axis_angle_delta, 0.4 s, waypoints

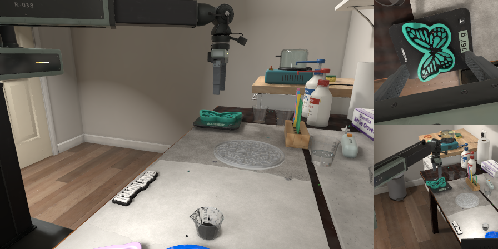R 679 426 133, 0 0 -100, 5 -100 0, 110. Camera 872 -467 258, -33 90 -28, 94 34 0

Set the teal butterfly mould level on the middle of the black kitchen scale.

done
